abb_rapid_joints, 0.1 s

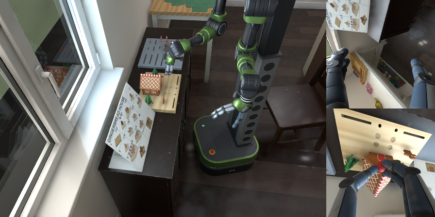R joints -33 -1 100 -41 -107 -61, 447 -83 980, 24 1 -97, 0 100 2, 8, tips 0 -14 145, 12 12 147, -12 10 146. L joints 71 -24 137 0 -105 -71, 250 449 1091, 68 10 -73, -74 8 -67, 126, tips 0 75 145, 12 -74 147, -12 -74 147. Torso joints 819. Base. Camera 631 1220 2161, -7 -65 -76, -98 17 -5
T_ROB_R: MoveAbsJ [-33.3,-1.4,99.8,-41.3,-107.5,-61.1], vmax, fine, tool0;
T_ROB_R: g_MoveTo 7.8;
T_ROB_R: Set_thumb [0.0,-13.7,144.9];
T_ROB_R: Set_index [11.5,11.9,146.6];
T_ROB_R: Set_middle [-11.5,10.5,146.5];
T_ROB_L: MoveAbsJ [70.8,-24.0,136.9,0.0,-105.1,-70.8], vmax, fine, tool0;
T_ROB_L: g_MoveTo 126.1;
T_ROB_L: Set_thumb [0.0,75.1,145.5];
T_ROB_L: Set_index [11.5,-74.1,146.5];
T_ROB_L: Set_middle [-11.5,-74.1,146.5];
Set_torso [818.9];
Set_base [0.0,0.0,0.0];

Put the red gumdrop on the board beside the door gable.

T_ROB_R: MoveAbsJ [-38.1,3.4,89.7,-38.5,-107.6,-52.5], vmax, fine, tool0;
T_ROB_R: g_MoveTo 0.0;
T_ROB_R: Set_thumb [0.0,-9.4,143.4];
T_ROB_R: Set_index [11.5,7.6,145.1];
T_ROB_R: Set_middle [-11.5,6.5,144.9];
T_ROB_L: MoveAbsJ [70.7,-23.9,136.9,0.0,-105.2,-70.7], vmax, fine, tool0;
T_ROB_L: Set_thumb [0.0,75.2,145.4];
